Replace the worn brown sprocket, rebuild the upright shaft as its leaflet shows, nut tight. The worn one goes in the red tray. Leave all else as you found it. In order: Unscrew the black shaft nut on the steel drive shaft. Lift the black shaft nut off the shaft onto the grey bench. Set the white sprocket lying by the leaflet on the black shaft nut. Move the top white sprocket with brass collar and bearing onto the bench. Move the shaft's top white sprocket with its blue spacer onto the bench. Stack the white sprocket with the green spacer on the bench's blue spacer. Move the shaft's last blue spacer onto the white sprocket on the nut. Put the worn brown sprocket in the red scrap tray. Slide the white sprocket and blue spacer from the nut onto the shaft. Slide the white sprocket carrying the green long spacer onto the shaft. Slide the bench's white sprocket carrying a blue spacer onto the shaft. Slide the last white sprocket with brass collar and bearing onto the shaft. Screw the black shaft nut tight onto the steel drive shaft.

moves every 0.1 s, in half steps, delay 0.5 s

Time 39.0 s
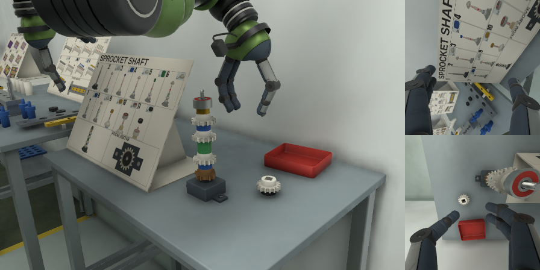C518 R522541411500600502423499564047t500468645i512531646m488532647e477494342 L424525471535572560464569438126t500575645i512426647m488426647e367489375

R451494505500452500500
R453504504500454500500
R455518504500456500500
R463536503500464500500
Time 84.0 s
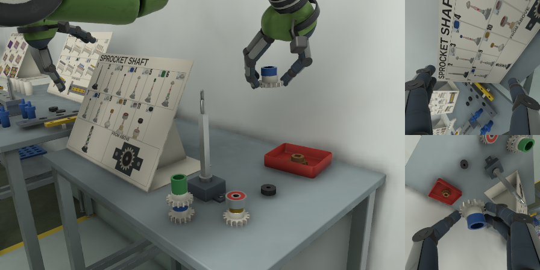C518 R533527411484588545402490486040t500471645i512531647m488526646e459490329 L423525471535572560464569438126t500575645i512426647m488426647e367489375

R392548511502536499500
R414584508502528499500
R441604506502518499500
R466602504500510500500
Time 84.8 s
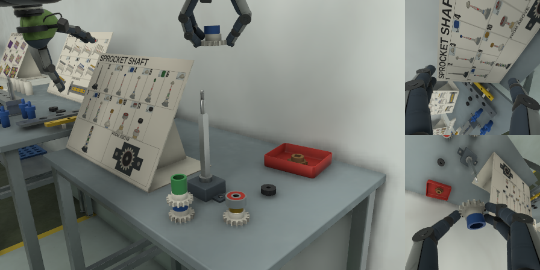C518 R507513414498588548402490516041t500470646i512530647m488526647e468487311 L423525470535572560464570438126t500575645i512426647m488426647e367489375

hold
hold
hold
R500510500500502500500
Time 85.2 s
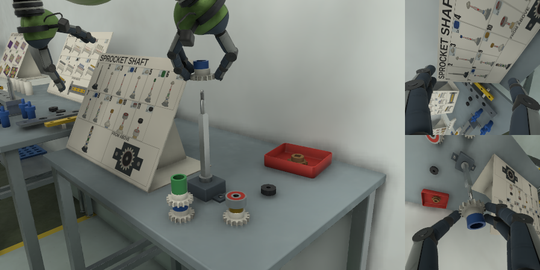C518 R502527415501588548403489521041t500470646i512530647m488526647e472485307 L423525470535572560464569438126t500575645i512426647m488426647e367489375

R499524498
R498546501
R497562499500502500500
R499566498
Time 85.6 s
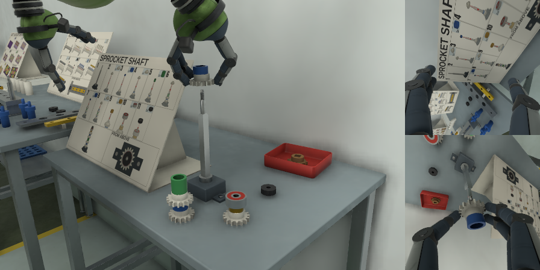C518 R502529414501588548403489521041t500470646i512530647m488526647e472485306 L423525470535572560464569438126t500575645i512426647m488426647e367489375

R499564498
R499560498
R500560500
R500574500
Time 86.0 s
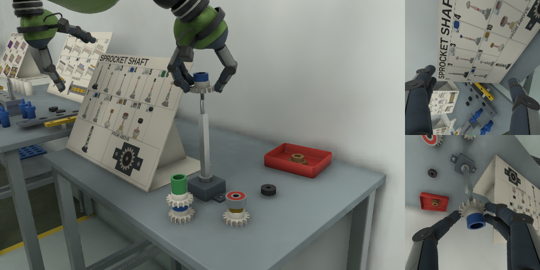C518 R502533415501588548403489522041t500470646i512530647m488526647e472485306 L423525470535572560464569438126t500575645i512426647m488426647e367489375

R500590500
R499606498
R499612498
R499610498
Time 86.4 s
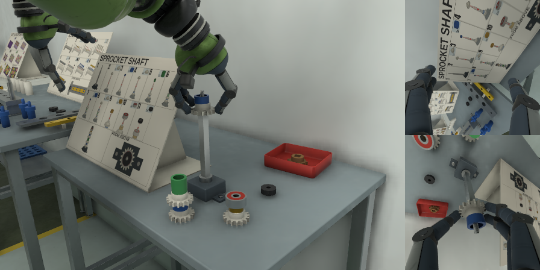C518 R502544414501588548403489522041t500470646i512530647m488526647e472485307 L423525470535572560464569438126t500575645i512426647m488426647e367489375

R499600498
R499576498
R497552499
R499528498
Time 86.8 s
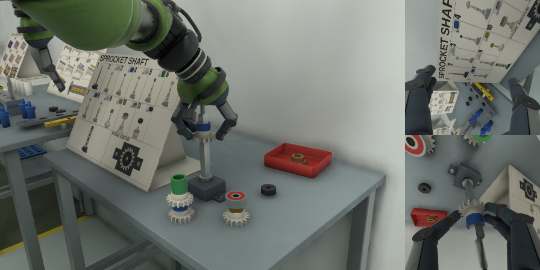C518 R502559415501588548403489522041t500470646i512530647m488526647e473486309 L423525470535572560464569438126t500575645i512426647m488426647e367489375

R499514498
hold
hold
hold
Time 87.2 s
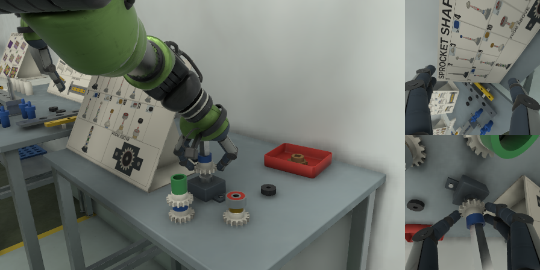C518 R502574415501588548403489522041t500470646i512530647m488526647e473488313 L423525470535572560464569438126t500575645i512426647m488426647e367489375

Rt500502500i500497500
R500498500t500501500i500499500
Rt500499500i500501500m500501500
Rt500498500i500502500m500503500
Rt500496500i500503500m500504500
Rt500495500i500504500m500505500
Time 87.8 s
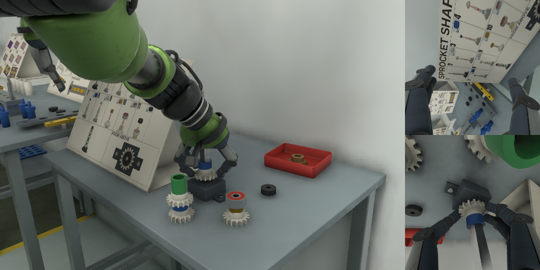C518 R502577414501588548403489522041t500470646i512531647m488526647e474489315 L423525470535572560464569438126t500575645i512426647m488426647e367489375

Rt500493500i500506500m500508500
Ri500504500m500507500
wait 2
R499492498
R499482498
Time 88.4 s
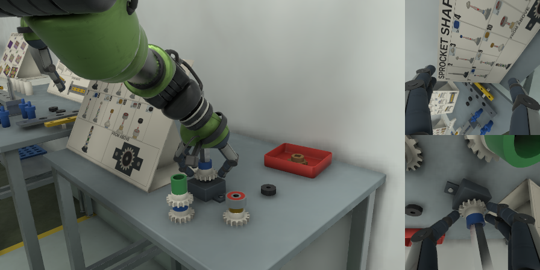C518 R502577414501588548403489522047t500467646i512533647m488530647e474489315 L423525470535572560464569438126t500575645i512426647m488426647e367489375

R495468485
R490458469
R481450447500504500500
R472446429500510500500
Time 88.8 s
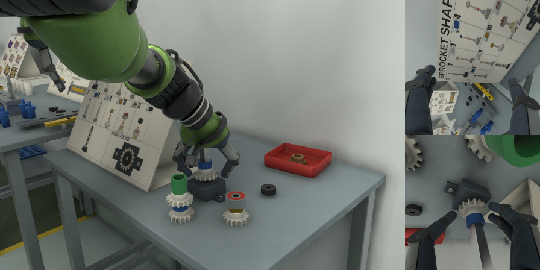C518 R502577414501588548403489522057t500462646i512537647m488536647e474489315 L423525470535572560464569438126t500575645i512426647m488426647e367489375

R463454423500520500500
R459468429500530500500
R459482437500536500500
R460490445500540500500
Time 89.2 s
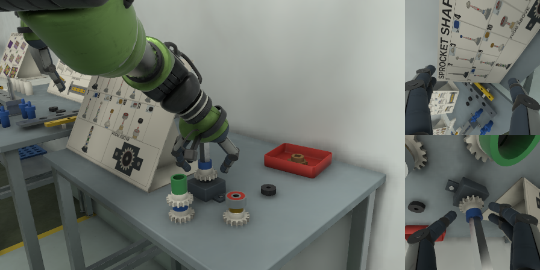C518 R502573413501588548403489523058t500462646i512537647m488536647e473487311 L423525471535572560464569438126t500575645i512426647m488426647e367489375

R465494454500538500500
R470496465500532500500
R480498477
R490500487498510501500
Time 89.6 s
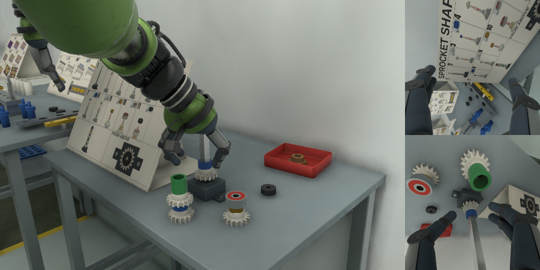C518 R496565401506588548406489531058t500462646i512537647m488536647e479482300 L423524470535572560464570438126t500575645i512426647m488426647e367489375

hold
R497500499
hold
hold
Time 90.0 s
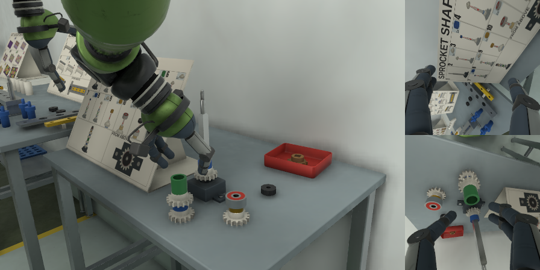C518 R491564393516587546414489550058t500462646i512537647m488536647e493481301 L424525470535572560464569438126t500575645i512426647m488426647e367489375

hold
R500512500
R500528500
R498554501
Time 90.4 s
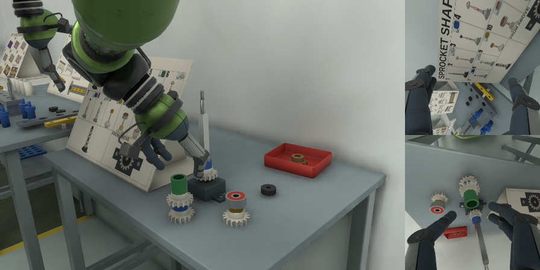C518 R490564392518588545417489554058t500462646i512537647m488536647e495481302 L423525470535572560464569438126t500575645i512426647m488426647e367489375

R498572501
R498570501
R500556500
R499534498
hold
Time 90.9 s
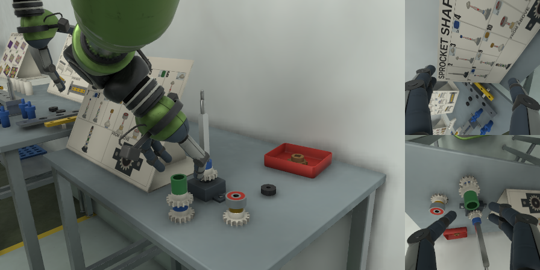C518 R490565392518588544417489554058t500462646i512537647m488536647e495482302 L423525470535572560464569438126t500575645i512426647m488426647e367489375

hold
hold
hold
Rt500504500i500496500m500496500
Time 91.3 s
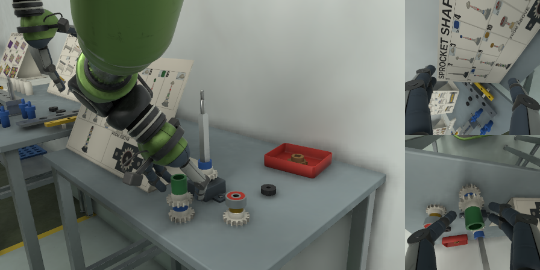C518 R490576392518588545417489554058t500462646i512537647m488536647e493484306 L423525470535572560464569438126t500575645i512426647m488426647e367489375

Rt500505500i500495500m500495500
R499500503t500505500i500495500
Rt500505500i500495500m500495500
Rt500505500i500495500m500495500
R500500500t500508498i500494499m500494499
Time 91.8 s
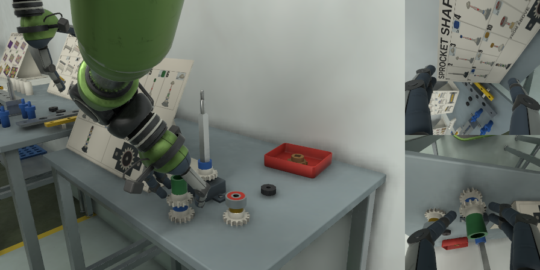C518 R490578392518588545417489554058t500462646i512537647m488536647e493484307 L423525470535572560464569438126t500575645i512426647m488426647e367489375

Rt500503500i500497500m500497500
Rt500504499i500496499
R499498498t500507498i500493498m500496499
R499488498t500509498i500491498m500495499
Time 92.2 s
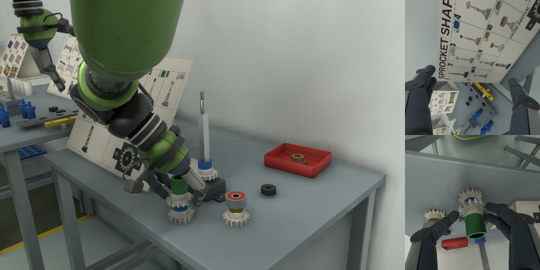C518 R490578392517588544417489554047t500468646i512531647m488531647e493484307 L423525470535572560464569438126t500575645i512426647m488426647e367489375

R500470500t500507498i500493498m500497499
R501440502t500505499m500498500
R501410504t500503499i500493499m500501500
R503384503t500502500i500494499
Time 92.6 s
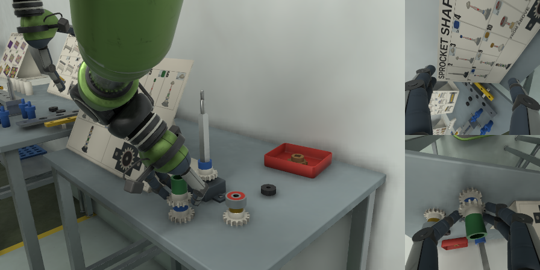C518 R490578392517588544417489554041t500471646i512530647m488527646e493484307 L423525470535572560464569438126t500575645i512426647m488426647e367489375

R504366507m500502500
R505356509t500502500
R505352511i500494499
R509354516
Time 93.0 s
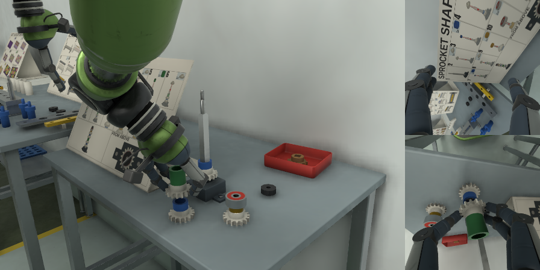C518 R490572392517588544417489554038t500473645i512531647m488524646e493484306 L423525470535572560464569438126t500575645i512426647m488426647e367489375

R515358527
R525378547501500497500t500504499i500493499
R538404568501498497500
R547448584
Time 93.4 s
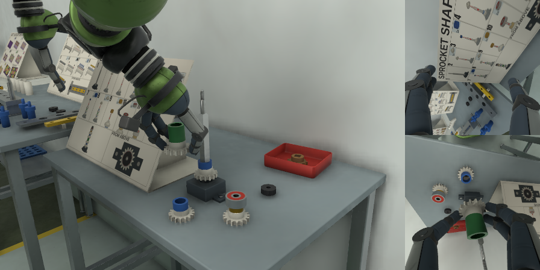C518 R491551393517588544416489554039t500471645i512530647m488525646e494480300 L423525470535572560464570438126t500575645i512426647m488426647e367489375

R553486590
R544514574502498499500
R531522553
R517518528500498500500
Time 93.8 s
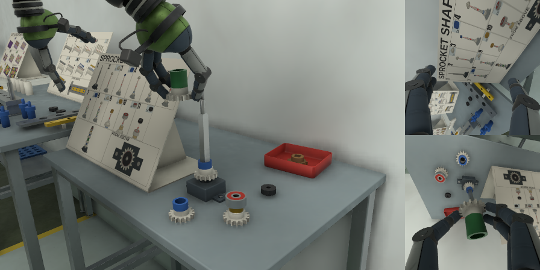C518 R493530398517588545416489554039t500471645i512530647m488525646e490481299 L423524470535572560464570438126t500575645i512426647m488426647e367489375

R507510510
hold
hold
hold
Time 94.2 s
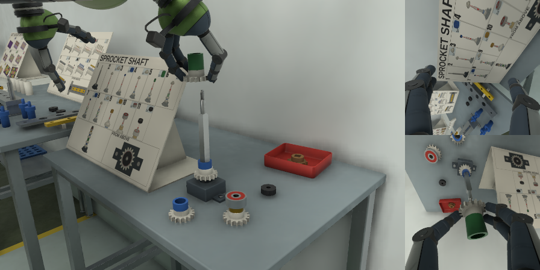C518 R501527412517588545416489553039t500472645i512530647m488525646e479487310 L423525471535572560464569438126t500575645i512426647m488426647e367489375

hold
R500512500501498502500
R501526502501496504500
R500546500
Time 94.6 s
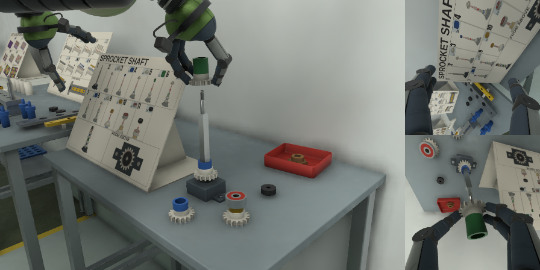C518 R502529414516588545415489552039t500472645i512530647m488525646e478488313 L423525470535572560464569438126t500575645i512426647m488426647e367489375

R500562500
R499568498
R499566498
R499562498
R499562498
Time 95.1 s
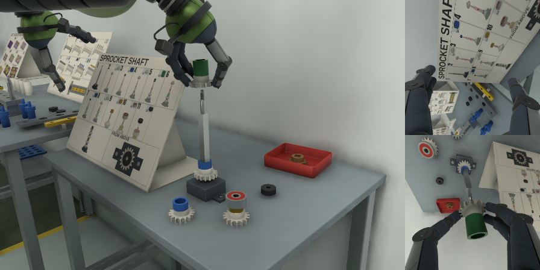C518 R502530414515588545415488551039t500472645i512530647m488525646e477488312 L423525471535572560464569438126t500575645i512426647m488426647e367489375

R500576500
R500592500
R500602500
R499600498
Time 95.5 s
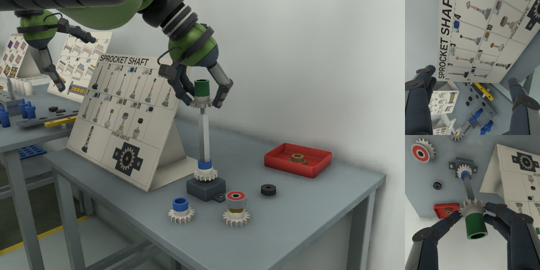C518 R502541415514588546415488551039t500472645i512530647m488525646e477488312 L423525470535572560464569438126t500575645i512426647m488426647e367489375

R499580498
R499558498
hold
R499514498
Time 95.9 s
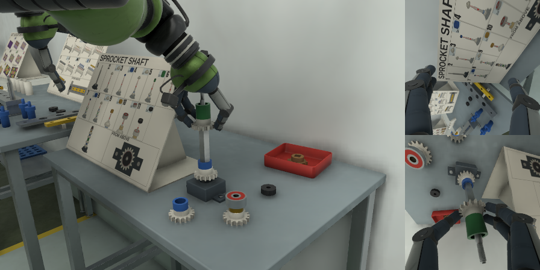C518 R502553415514588546415488551039t500472645i512530647m488525646e477488313 L423525470535572560464569438126t500575645i512426647m488426647e367489375

hold
hold
hold
Rt500501500i500497499
